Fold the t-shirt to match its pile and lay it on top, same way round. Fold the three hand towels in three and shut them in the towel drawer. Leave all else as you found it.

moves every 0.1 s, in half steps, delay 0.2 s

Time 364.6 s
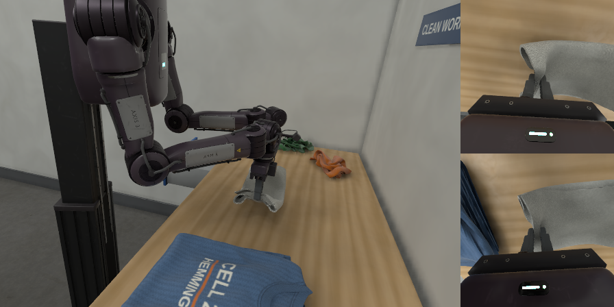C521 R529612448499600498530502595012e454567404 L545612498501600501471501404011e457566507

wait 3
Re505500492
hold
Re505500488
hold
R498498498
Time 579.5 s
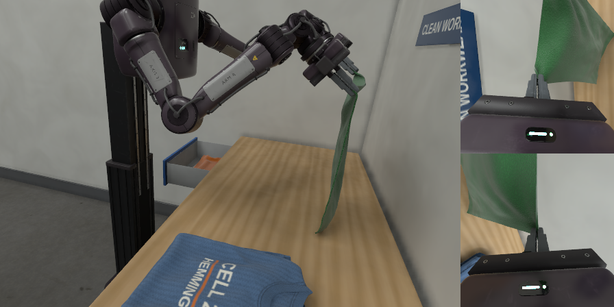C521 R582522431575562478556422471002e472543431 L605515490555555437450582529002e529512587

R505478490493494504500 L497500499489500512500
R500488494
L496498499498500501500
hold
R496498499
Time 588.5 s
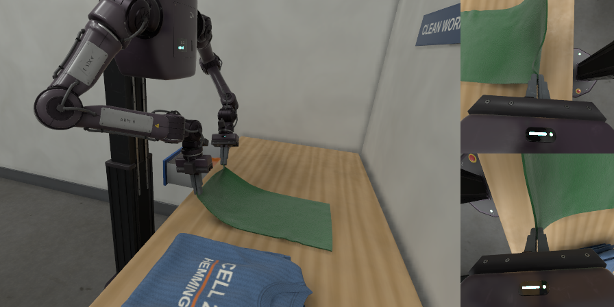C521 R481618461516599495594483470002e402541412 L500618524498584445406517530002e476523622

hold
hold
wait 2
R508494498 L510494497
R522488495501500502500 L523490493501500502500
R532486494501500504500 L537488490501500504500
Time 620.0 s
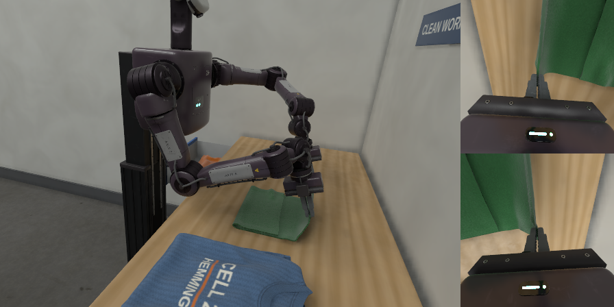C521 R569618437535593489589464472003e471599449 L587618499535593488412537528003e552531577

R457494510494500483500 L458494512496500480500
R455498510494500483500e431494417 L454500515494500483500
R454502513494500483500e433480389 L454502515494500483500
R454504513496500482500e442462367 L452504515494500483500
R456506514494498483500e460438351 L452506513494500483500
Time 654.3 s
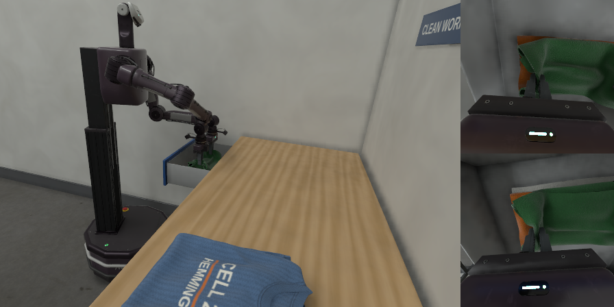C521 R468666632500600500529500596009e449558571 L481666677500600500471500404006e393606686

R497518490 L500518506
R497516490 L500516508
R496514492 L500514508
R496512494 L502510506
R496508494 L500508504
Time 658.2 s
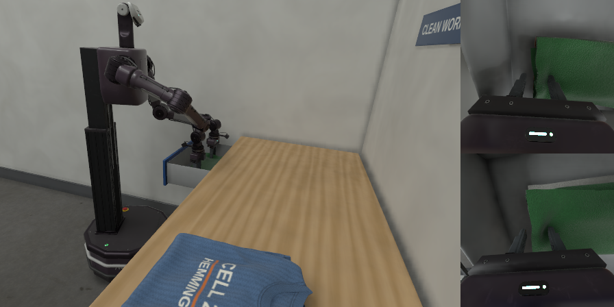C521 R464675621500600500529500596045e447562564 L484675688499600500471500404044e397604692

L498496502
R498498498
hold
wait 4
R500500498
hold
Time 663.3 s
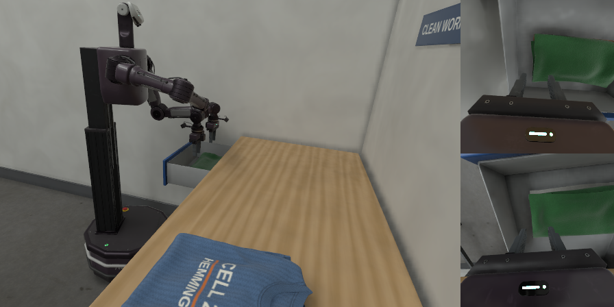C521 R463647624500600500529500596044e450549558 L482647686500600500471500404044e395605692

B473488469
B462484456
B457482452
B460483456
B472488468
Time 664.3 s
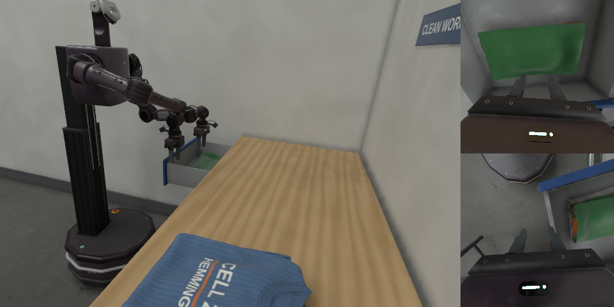C521 R438648596499600500546500589044e413549533 L468648653500600500454500411044e383605674

hold
hold
hold
hold
hold
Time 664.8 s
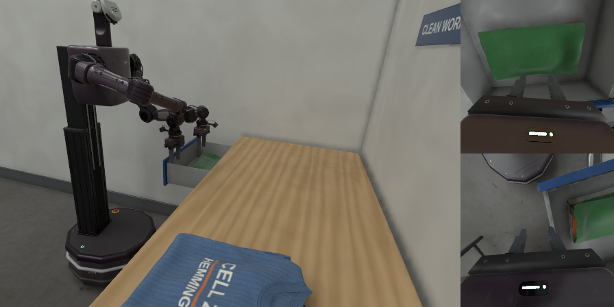C521 R437647595500600500546500589044e413549533 L467647653500600500454500411044e383605675

L499494504501506494506
L501490508500514488500
L503488510500520484500
L504488512502524482500
L504488514501524480500
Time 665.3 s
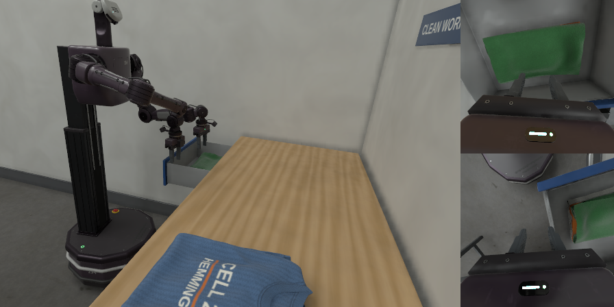C521 R438647596500600500546500589044e413549533 L468646654506600500448503415050e381605675

L502490512501524478500
L499492510501526478500
L497490510499526478500
L498490512499526478500
L496492513501524480500
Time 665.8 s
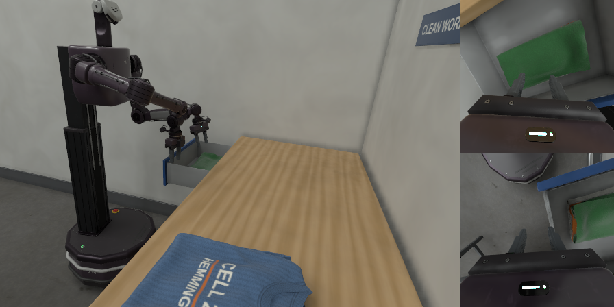C521 R438647596500600500546500589044e413549533 L469644657525597497431516430050e370608674

L493494511501524480500
L493496509502522482500
L495496505501512490500
Le493502509
hold
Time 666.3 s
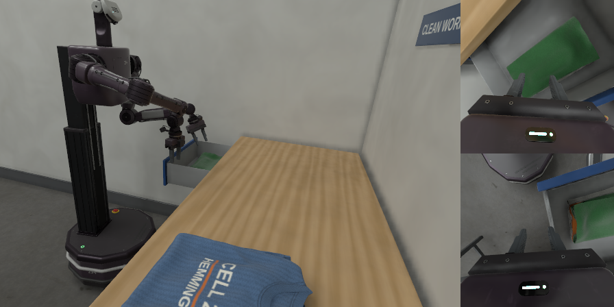C521 R438647595500600500546500589044e413549533 L468642660541591490421530446050e357608662

Le501502524
L498498500
Le507502521
hold
Le513502523
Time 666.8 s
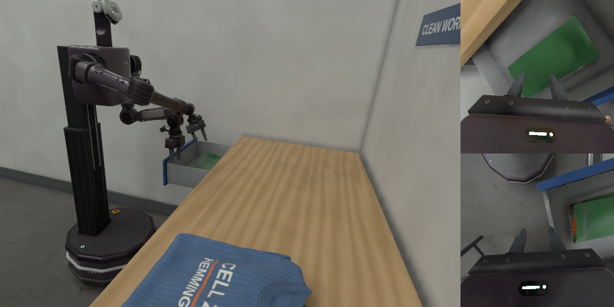C521 R438647596500600500546500589044e413549533 L468642660541591490421530446050e356608666

L500498500500500500500
Le517502526
Le520502530
L494496503501508492500e507502541
L491496509502520484500
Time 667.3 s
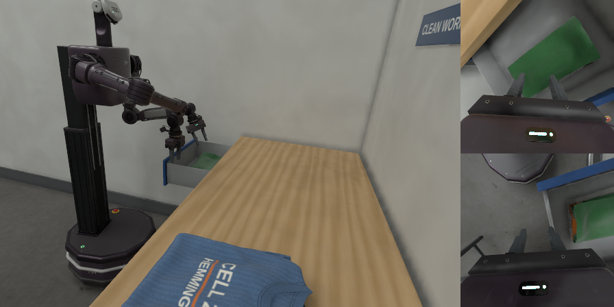C521 R438647596500600500546500589044e413549533 L468642661541591490421530446050e358608670

L486496516499524480500
L485494510499526478500
L483494508501526480500
L483494508501526480500
L481496509501526478500
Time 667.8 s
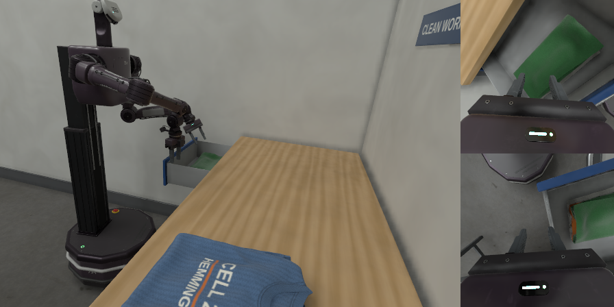C521 R438647596500600500546500589044e413549533 L465641663553583482418544463050e352608679

L479496509501526478500
L477494509501524480500
L473494510503522477500
L458498516507522477500
L438500522511520476500
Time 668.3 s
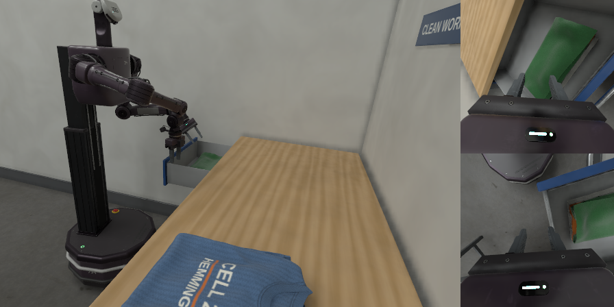C521 R438647596500600500546500589044e413549533 L460640665562572469422560483050e341605686

L425500526511518474500
L415504527511518474500
L415506527511518474500e419446494
L420508524511518476500e432448491
L436512518511516478500
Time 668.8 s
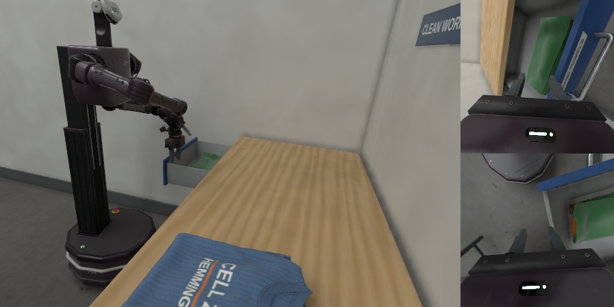C521 R437647596500600500546500589044e413549533 L441640672571560463437578503050e319594691

L453516514509510479500
L467528508508500485500
L474542501505492489500
L477556497503488492500
L479570493503486494500
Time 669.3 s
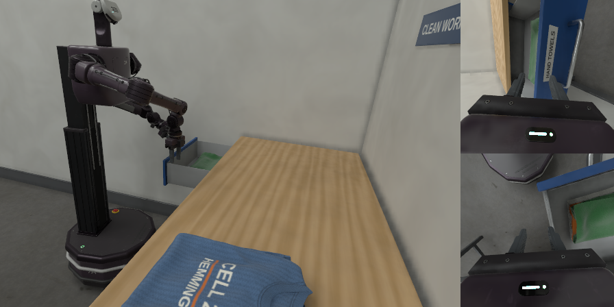C521 R438647596500600500546501589044e413549533 L427646676578549462453587515050e305583687

L483578492503488494500
L487578490501488494500
L491566489501490494500
L493550491501492496500
L495530495502496498500
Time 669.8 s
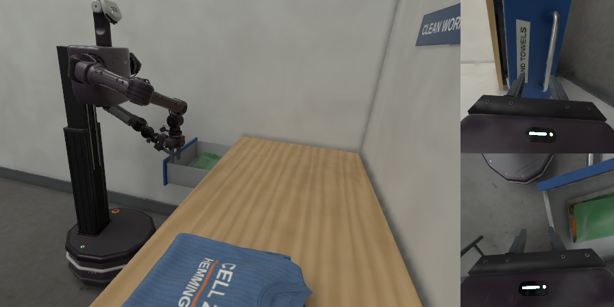C521 R438647596500600500546500589044e413549533 L423666674585544473457590512050e306586678

hold
hold
hold
L506504499500500500492
L514508496
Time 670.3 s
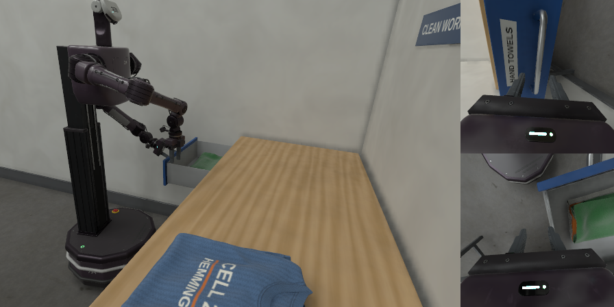C521 R438647596500600500546500589044e413549533 L422671673587543475459590512050e309589676

L522512495
L528514494
L528514494500502500494
L524512495
L518510496
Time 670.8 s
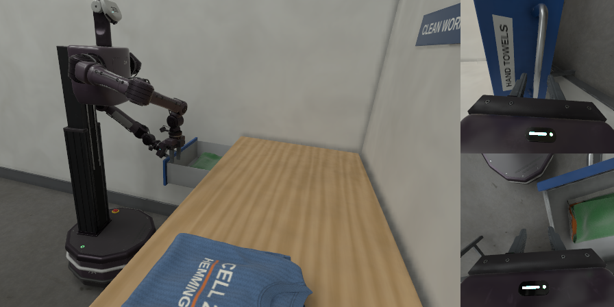C521 R438647596500600500546500589044e413549533 L428675672587543475459590512037e313592677

L514508496
hold
hold
L498498498
hold
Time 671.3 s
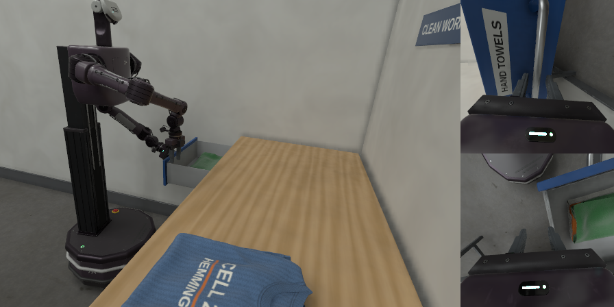C521 R438647596500600500546500589044e413549533 L432677672587543474459590512036e317595677

hold
hold
L500498500500500500493
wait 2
L498500500500500498493
hold
L498498498500500500493
hold
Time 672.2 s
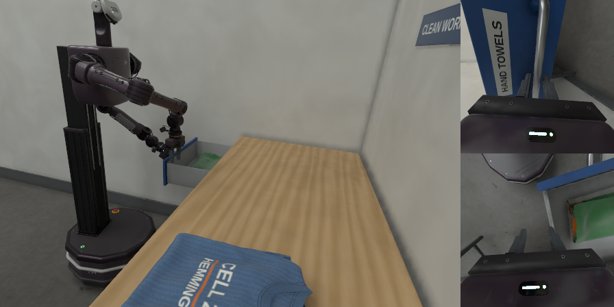C521 R438647596500600500546500589044e413549533 L432677672587543474459591512024e317595677

L498500498500500500493
hold
L496504501500500502495
hold
L496502501500500502495
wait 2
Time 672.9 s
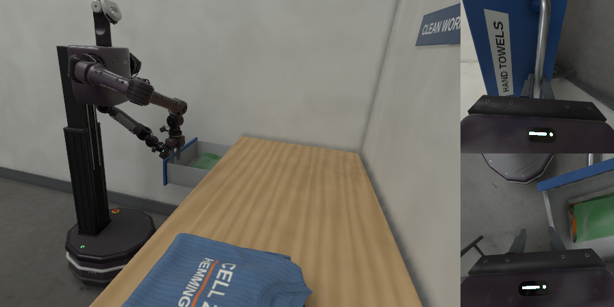C521 R438647595500600500546500589044e413549533 L432677671587542474459591512014e317595677

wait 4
L496508502499496504500
L499518508497490508500
L500534514494484513500
L501550524488478520500
L498568533487472528504
L502504504500500500500
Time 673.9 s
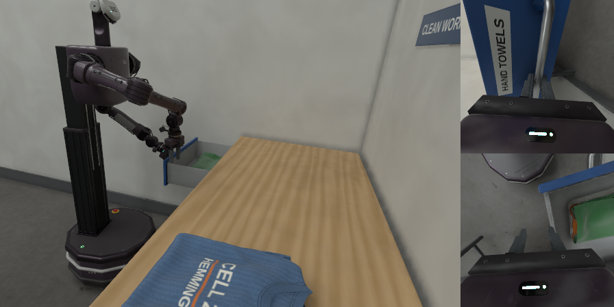C521 R437647595500600500546500589044e413549533 L433677671588543479457590507015e318595675

hold
hold
hold
hold
L499504506
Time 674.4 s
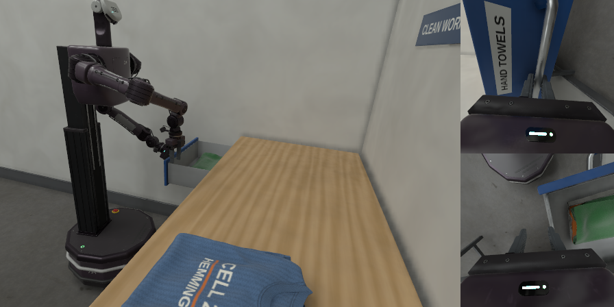C521 R438647596500600500546500589044e413549533 L434677671588543479457590506015e318596674

L499502506
L499500504
L498500500500500500500
hold
hold
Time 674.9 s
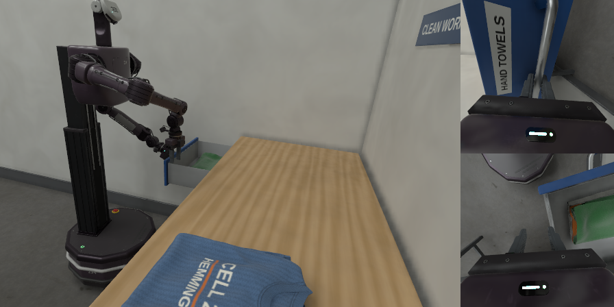C521 R438647595500600500546500589044e413549533 L434677671588544480457590506015e318596674

hold
L498500500498500500513
hold
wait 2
L500498500
hold
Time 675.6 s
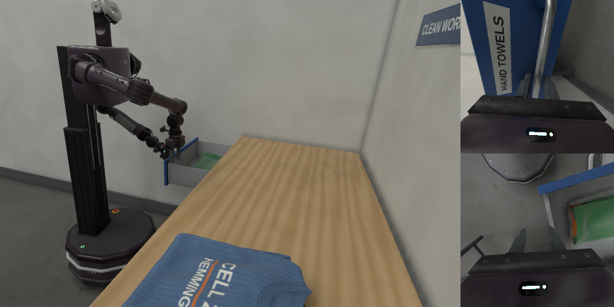C521 R438647596500600500546500589044e413549533 L434677672588543479457590507028e318596674

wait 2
L498500500497494504500
L496504502493488511500
L497506504492484515500
L497508506490480517500
L497510506488478518500e500498482
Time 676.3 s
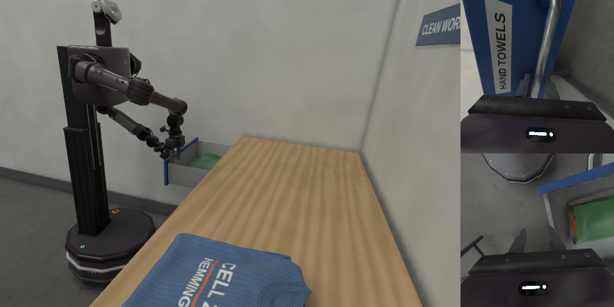C521 R438647596500600500546500589044e413549533 L434677672587546482453588502028e317595672

L497510506488476520500e499498494
L495512509489476522500e500500498
L493516509489476522500e502502500
L491520509489476522500e504504501
L500498500503506496500e502502500
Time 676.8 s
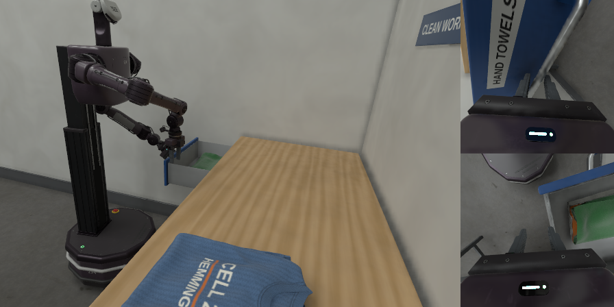C521 R437647595500600500546500589044e413549533 L434679673580559493440578482029e317595668

hold
hold
hold
hold
hold
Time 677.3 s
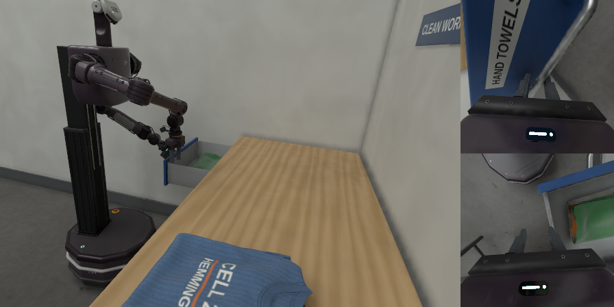C521 R438647596500600500546501589044e413549533 L434679673579561495440577480028e317595668

L498498500500502498506
L498498500501504496500
L496498499503508494500
L498496496505512491500
L498496496507516489500
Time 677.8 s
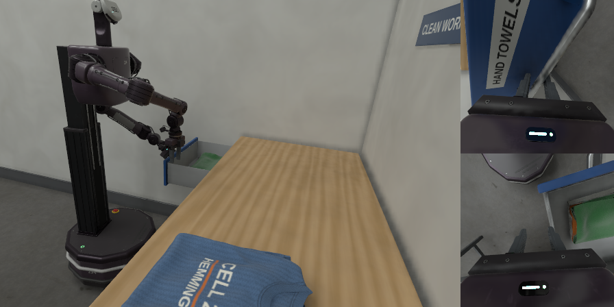C521 R438647596500600500546500589044e413549533 L434679673580560494440578481028e317595668

L496496497509516489500
L496496497509514489500
L498496496507514489500
L496496497507516489500
L496494497507516489500
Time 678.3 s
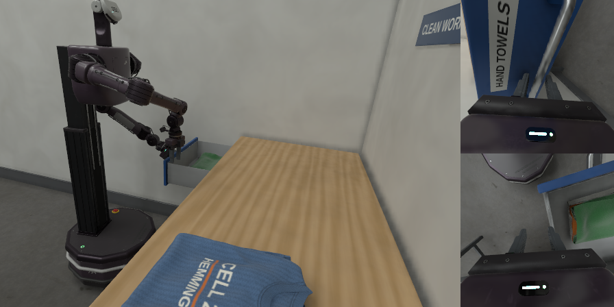C521 R438647596500600500546500589044e413549533 L434678672584552487447584494034e316595674

L496496497507514489500
L498496496507514489500
L498496496507512491500
L498496498505510493500
L498498498503508494500
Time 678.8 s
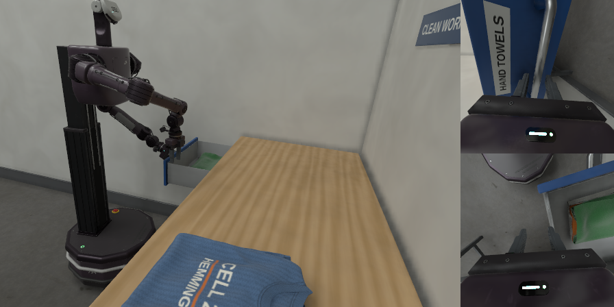C521 R438647596500600500546500589044e413549533 L433677671587545477456589507034e317595681

L498498498
hold
hold
L498498500500500500493
hold
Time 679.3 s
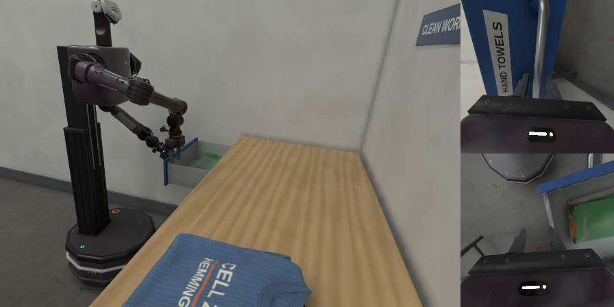C521 R438647596500600500546500589044e413549533 L433677671587542474460591512034e318595684

hold
hold
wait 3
L500498498500500500493
hold
L498500500500500500493
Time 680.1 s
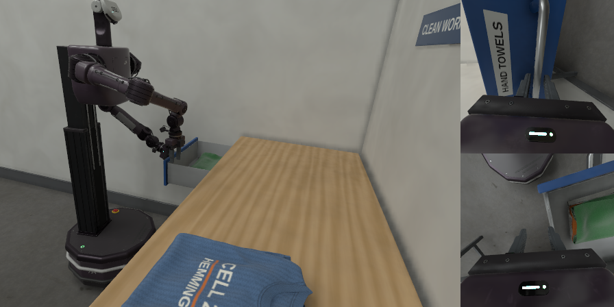C521 R438647596500600500546500589044e413549533 L433677671587542474460591512021e318594684

L498500500
L498500500500500500494
hold
hold
hold
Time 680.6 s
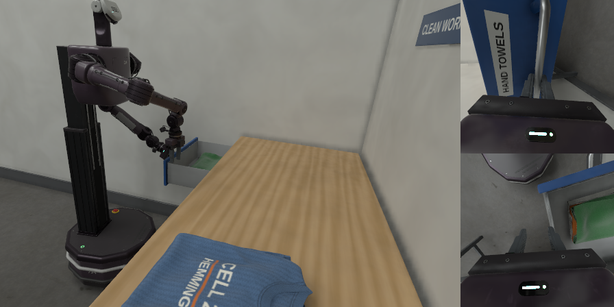C521 R438647596500600500546500589044e413549533 L433677671587542474460591512014e318595684

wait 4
L504500499
L508500497
L512500496
L514500496
L514500496
L512500496
L512500496
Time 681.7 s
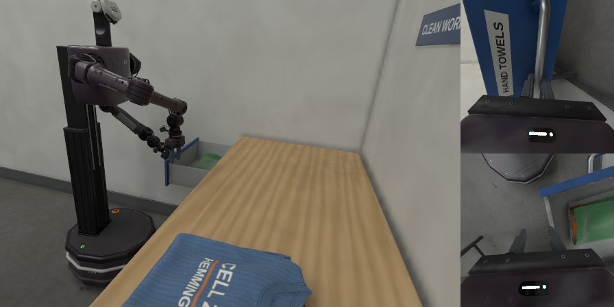C521 R438647596500600500546500589044e413549533 L435677670587542474460591512014e319595684

L512500496
L512500496
L514500496
L514500496
L510500497
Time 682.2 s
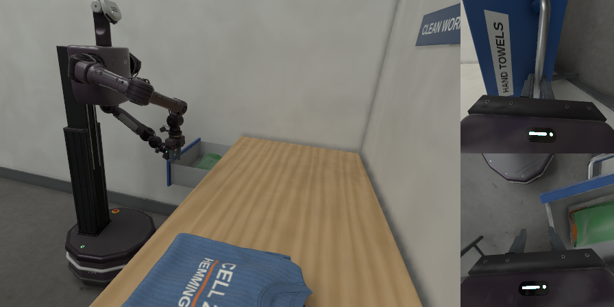C521 R437647596500600500546500589044e413549533 L438677669587542474460591512014e321597684

L506500497
hold
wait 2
L506500497
L516500496
L525500493
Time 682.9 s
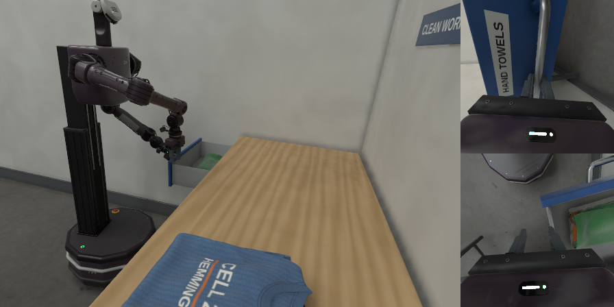C521 R438647596500600500546500589044e413549533 L440677669587542474460591512014e322597684

L533500490
L537500489
L537500489
L535500489
L533502490
